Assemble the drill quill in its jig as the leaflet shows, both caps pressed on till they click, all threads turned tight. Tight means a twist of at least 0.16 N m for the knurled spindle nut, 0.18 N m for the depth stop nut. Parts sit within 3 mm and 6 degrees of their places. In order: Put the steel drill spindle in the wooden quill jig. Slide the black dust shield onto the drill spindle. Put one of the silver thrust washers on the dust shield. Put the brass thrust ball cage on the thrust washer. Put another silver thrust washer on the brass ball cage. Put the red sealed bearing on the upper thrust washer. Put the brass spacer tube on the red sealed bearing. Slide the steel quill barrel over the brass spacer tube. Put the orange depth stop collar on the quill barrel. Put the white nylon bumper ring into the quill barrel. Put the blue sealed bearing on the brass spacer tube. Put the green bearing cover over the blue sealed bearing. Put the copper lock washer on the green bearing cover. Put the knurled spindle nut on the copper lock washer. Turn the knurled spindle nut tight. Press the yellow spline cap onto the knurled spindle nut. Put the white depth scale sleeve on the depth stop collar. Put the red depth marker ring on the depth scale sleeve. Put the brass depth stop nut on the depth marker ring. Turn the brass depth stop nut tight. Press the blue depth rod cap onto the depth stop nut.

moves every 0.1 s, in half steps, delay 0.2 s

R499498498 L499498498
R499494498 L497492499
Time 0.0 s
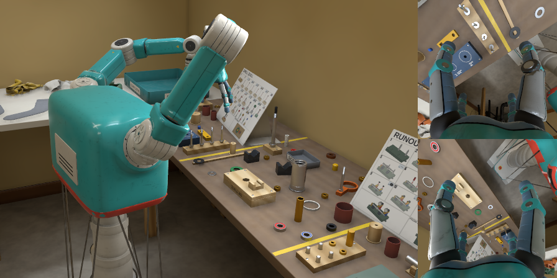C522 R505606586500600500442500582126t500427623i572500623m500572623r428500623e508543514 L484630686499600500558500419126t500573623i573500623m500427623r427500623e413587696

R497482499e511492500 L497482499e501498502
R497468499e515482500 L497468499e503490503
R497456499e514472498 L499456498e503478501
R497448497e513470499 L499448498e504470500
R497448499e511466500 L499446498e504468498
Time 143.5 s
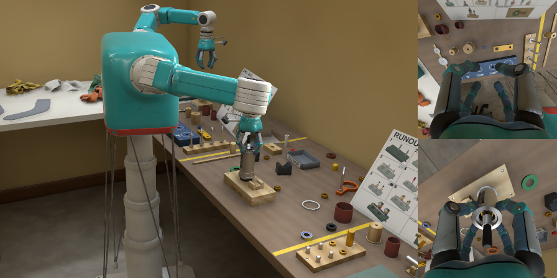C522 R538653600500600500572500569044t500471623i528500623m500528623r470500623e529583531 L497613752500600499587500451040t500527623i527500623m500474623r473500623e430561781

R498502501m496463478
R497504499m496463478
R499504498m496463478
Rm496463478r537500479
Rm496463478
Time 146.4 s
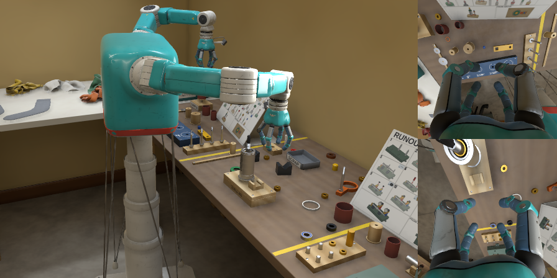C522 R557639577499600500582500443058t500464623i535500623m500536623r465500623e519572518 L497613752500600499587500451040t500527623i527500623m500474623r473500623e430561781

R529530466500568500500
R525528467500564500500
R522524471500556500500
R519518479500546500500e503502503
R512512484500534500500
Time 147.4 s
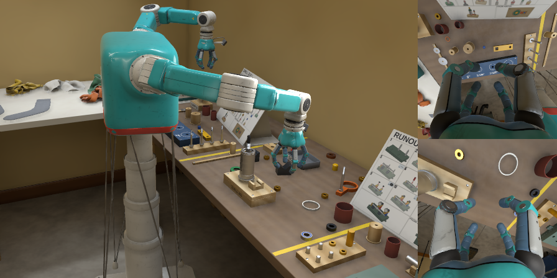C522 R567650565499600500513501401058t500464623i535500623m500536623r465500623e518576517 L497613752500600499587500451040t500527623i527500623m500474623r473500623e430560781

hold
hold
R502496499
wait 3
R498498496 B500501503
B500501513
L499498498 B500501528
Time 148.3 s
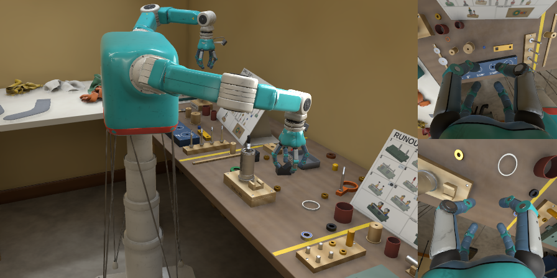C522 R567650565499600500513501401058t500464623i535500623m500536623r465500623e518576517 L497613752500600499587500451040t500527623i527500623m500474623r473500623e430560781

R497496503 L496496500 B500501543
B500503554
R502498504 L498498501 B499504563
B499506570
L497498499 B500508574
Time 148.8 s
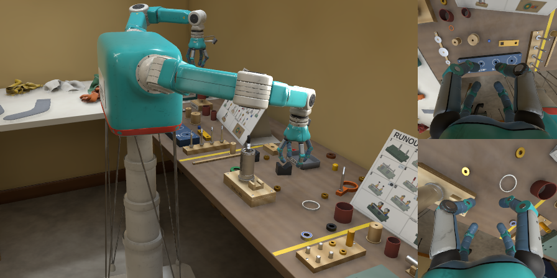C522 R575650579499600500524501403058t500464623i535500623m500536623r465500623e532576526 L484612757500600499592500461040t500527623i527500623m500474623r473500623e414560779

B500510573
B500512568
L500498500 B499514564
B499517555
B500519545
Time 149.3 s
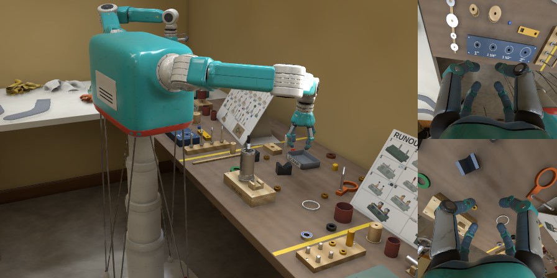C522 R587650616499600500549500413058t500464623i535500623m500536623r465500623e559576553 L452613763500600499599500486040t500527623i527500623m500474623r473500623e379560766

B501520536
B501521520
R498498496 L501496497
R497496493
hold
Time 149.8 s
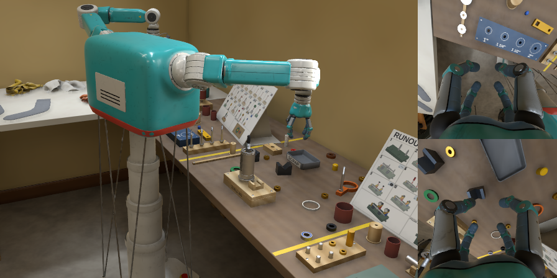C522 R589650636499600500560500420058t500464623i535500623m500536623r465500623e570576569 L434613763500600499600500500040t500527623i527500623m500474623r473500623e361560755

hold
L500498500
hold
hold
hold
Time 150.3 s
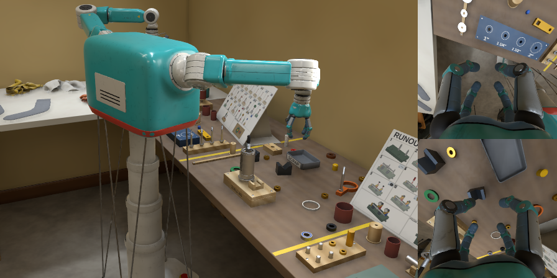C522 R588650636499600500561500421058t500464623i535500623m500536623r465500623e570576570 L433613762500600499600500501040t500527623i527500623m500474623r473500623e360560754

R508498492500512500500t500503500i497500500m500496500r503500500 B500500500
R515498480500526500500t500511500i488500500m500488500r511500500
R519496470500542500500t500511500m500488500r511500500
R532500458500556500500t500512500i488500500m500487500r511500500 L502498499
R541504454500564500500t500511500i489500500m500489500r511500500 L508500503
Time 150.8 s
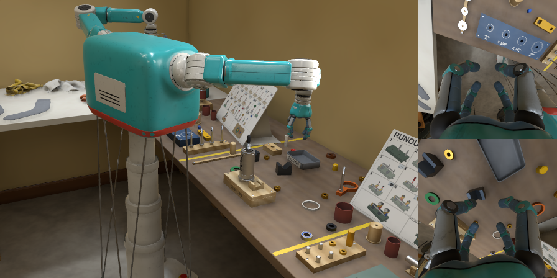C522 R589650635499600500555501416050t500468623i532500623m500532623r468500623e570576569 L431613762500600499600500502040t500527623i526500623m500474623r473500623e359560753

R539500450500568500500t500506498i490500496m500489496r510500497 L504498500500502500500
R537496449500570500500t500502500i497500500m500496500r502500500 L496494495
R536498453500570500500t500503499i495500498m500495498r504500498 L494496496
R541500460500570500500t500512495i484500493m500484492r515500493 L496498500500498500500
R543502459498568501500t500501500i498500500m500497499r502500500
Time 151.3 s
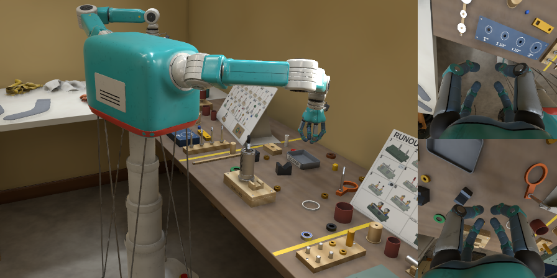C522 R599651622499600501498500400020t500482622i517500621m500516622r483500622e567575562 L434613762500600499600500500040t500527623i526500623m500474623r473500623e361560755

R542500457497568499500t500507497i490500495m500489495r511500495 L497498499
R539498454499570498500t500495503i508500504m500509504r494500504
R538498453500570500500m500508504r494500504
R540500452500570500500
R541502454500570500500e499498498
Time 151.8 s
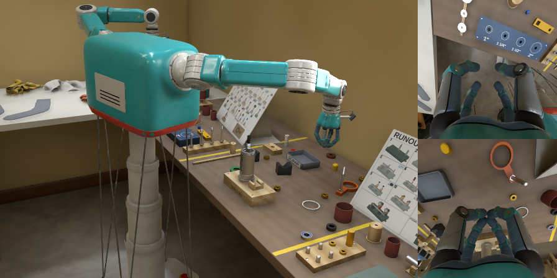C522 R610651611500600500438500422005t500489620i509500619m500508619r491500619e566575559 L433613762500600499600500501040t500527623i526500623m500474623r473500623e361560755

R540502456500568500500i501500501e502498504
R535502461498560501500
R529504466498552501500
R519508474500540500500
R511512484500528500500
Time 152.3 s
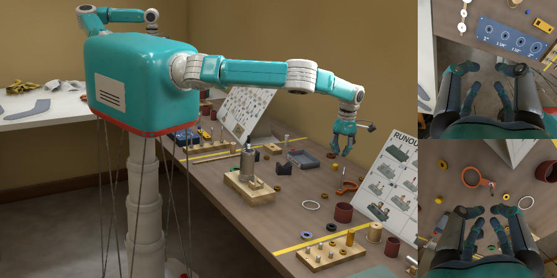C522 R621652599500600500404500473018t500484623i516500623m500516623r484500623e566575558 L433613762500600499600500501040t500527623i527500623m500474623r473500623e361560754

R504508494500516500500
R501504497499510498500
hold
hold
hold
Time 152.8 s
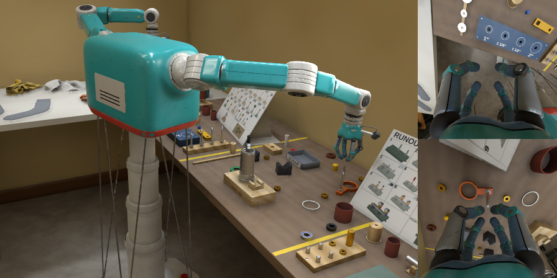C522 R624655595500600500400500497018t500484623i516500623m500516623r484500623e567577559 L433613762500600499600500501040t500527623i527500623m500474623r473500623e361560754

R499512498501502502500
R499526498501504502500
R499542498500504500500
R499552498500504500500
R497552499
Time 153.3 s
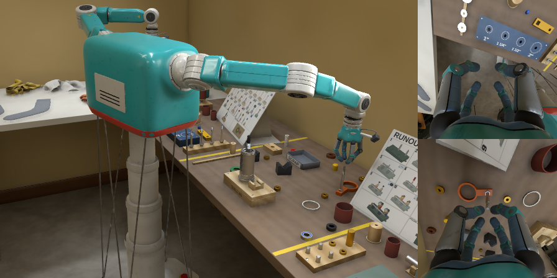C522 R624658595500600500400500499018t500484623i516500623m500516623r484500623e567579560 L433613762500600499600500501040t500527623i526500623m500474623r473500623e361560755

R497548499
R499536498
R499526498
R499512498
hold
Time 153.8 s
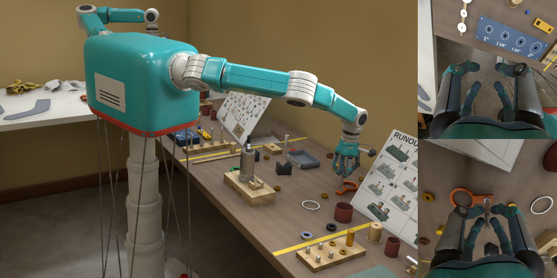C522 R624671595499600500400499501018t500484623i516500623m500516623r484500623e568586563 L433613762500600499600500501040t500527623i527500623m500474623r473500623e361560755

hold
hold
Rt500504500i495500500m500495500r505500500
hold
Rt500504500i494500500m500495500r506500500
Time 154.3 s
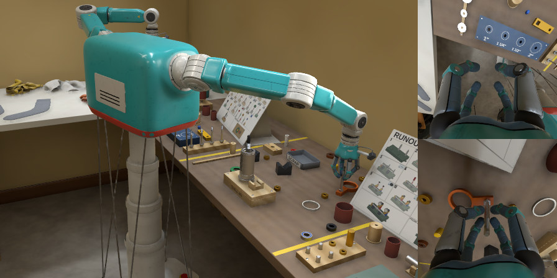C522 R624673595500600500400500501018t500484623i516500623m500516623r484500623e568587563 L433613762500600499600500501040t500527623i526500623m500474623r473500623e361560755

Rt500504501i494500500m500495500r506500500
Rt500504501i494500500m500495500r501500500
Rt500505500i498500499m500499499r500500499
Rt500506496i490500494m500490494r511500494
Rt500514489i478500484m500478484r525500484
